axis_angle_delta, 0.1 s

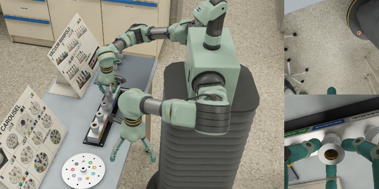R 466 -174 942, 0 0 -100, 84 55 0, 37, tips 0 -27 147, 22 13 146, -23 13 147. L 326 360 1162, 0 0 -100, 0 -100 0, 142, tips 0 82 147, 71 -41 147, -71 -41 147. Base. Camera 298 1178 2190, 0 -73 -68, -100 -1 1

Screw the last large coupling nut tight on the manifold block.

right position: -0.1 -0.1 0.0; rotation: 0.00 0.00 1.00 23.0; gripper: 4.2; thumb: 0.0 -0.3 0.0; index: 0.3 0.2 0.0; middle: -0.3 0.1 0.0
left position: 0.0 0.0 0.0; rotation: 1.00 0.01 0.02 0.1
base: 0.0 0.0 0.0
